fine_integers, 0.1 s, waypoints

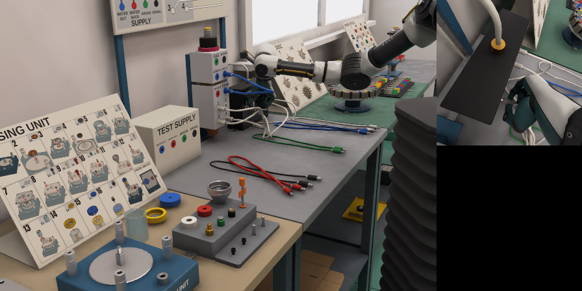R 451 -650 78, 49 10 -87, -59 -69 -42, 2, tips 16 34 107, 18 56 110, 7 46 63, -10 43 56, -22 42 51. Base. Camera 698 1011 548, -6 -94 -34, -100 8 -4
45115,-64977,7776,-25725,10601,-6183,230,1599,3378,10725,1813,5645,11046,675,4570,6259,-986,4288,5563,-2183,4209,5064,0,0,0

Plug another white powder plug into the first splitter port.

45887,-65468,7886,-25459,11432,-6037,0,2094,5964,8929,2510,3054,8858,676,4569,6268,-1071,4364,5597,-2140,4213,5076,2,3,-2
